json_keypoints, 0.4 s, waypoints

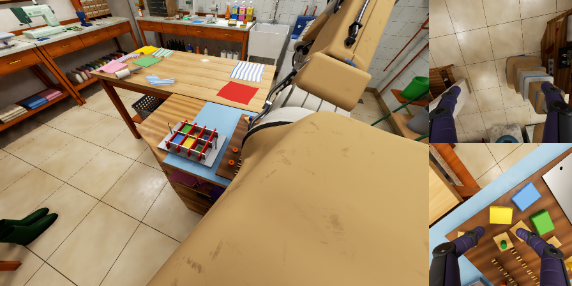R 51 -748 137, 0 0 -100, -88 48 0, 50, tips 0 -34 146, 0 33 147. L 330 335 340, 0 0 -100, 0 -100 0, 126, tips 0 75 146, 0 -74 147. Base. Head -60 50. Camera 53 -69 566, 32 -55 -77, -87 -50 0
{"right": {"points": [51.7, -747.8, 257.0, 81.7, -764.9, 136.9, 20.5, -731.5, 137.1], "thumb": [0.0, -33.6, 146.3], "index": [0.0, 32.7, 146.8]}, "left": {"points": [329.8, 335.3, 460.1, 329.8, 262.3, 340.0, 329.6, 408.4, 340.1], "thumb": [0.0, 74.6, 146.0], "index": [0.0, -74.1, 146.5]}, "base": [0.0, 0.0, 0.000], "head": [-1.045, 0.874]}

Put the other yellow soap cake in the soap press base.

{"right": {"points": [48.5, -745.6, 159.8, 90.9, -768.7, 39.8, 6.6, -721.6, 39.9], "thumb": [0.0, -46.6, 146.3], "index": [0.0, 46.8, 146.8]}, "left": {"points": [330.7, 335.2, 459.8, 330.5, 262.1, 339.8, 330.3, 408.2, 339.8]}, "base": [0.3, 0.0, 0.000]}
